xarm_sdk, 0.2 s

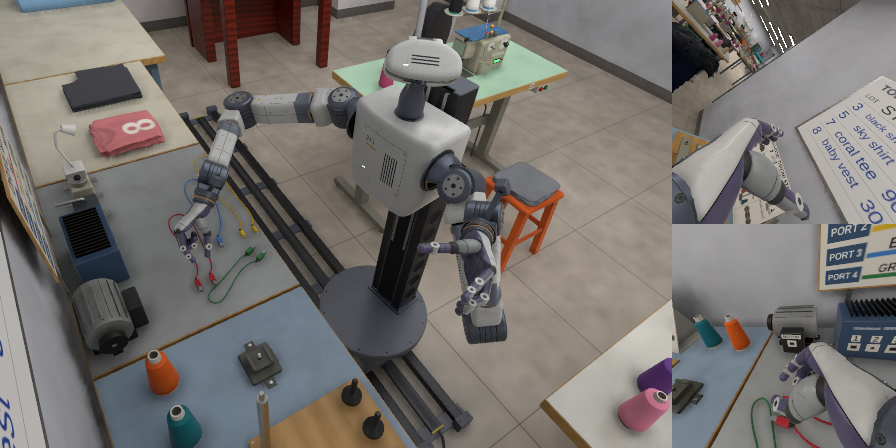R 636 -140 909, 14 70 -70, 98 -18 1, 12, tips 15 28 124, 15 66 126, 6 44 74, -10 40 66, -22 39 60. L 449 432 1268, 96 -23 13, -24 -97 1, 96, tips 15 12 123, 21 -106 124, 4 -106 125, -13 -107 122, -28 -104 102. Base. Camera 934 644 1851, -50 -49 -71, -75 65 8
right.set_servo_cartesian([635.8, -139.9, 909.1, 179.0, -45.4, 80.3])
right.set_gripper_position(109)
right.move_thumb(14.9, 27.5, 124.3)
right.move_index(15.0, 66.0, 125.7)
right.move_middle(6.3, 43.6, 74.4)
right.move_ring(-9.9, 40.0, 66.2)
right.move_little(-21.7, 39.0, 59.6)
left.set_servo_cartesian([448.8, 432.3, 1267.5, 3.2, -82.4, 163.2])
left.set_gripper_position(850)
left.move_thumb(15.0, 12.0, 123.1)
left.move_index(21.1, -105.6, 124.2)
left.move_middle(4.0, -106.2, 125.3)
left.move_ring(-12.6, -106.9, 121.5)
left.move_little(-28.2, -104.4, 102.2)
base.move(0.0, 0.0, 0.0)

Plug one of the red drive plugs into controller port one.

right.set_servo_cartesian([644.5, -146.9, 865.6, 179.9, -43.0, 79.2])
right.set_gripper_position(115)
right.move_thumb(15.2, 26.8, 124.6)
right.move_index(14.9, 66.6, 126.0)
right.move_middle(6.3, 43.5, 74.6)
right.move_ring(-10.0, 39.8, 66.0)
right.move_little(-21.5, 39.0, 59.6)
left.set_servo_cartesian([448.8, 432.3, 1267.6, 3.1, -82.4, 163.2])
base.move(0.0, -0.1, 0.0)
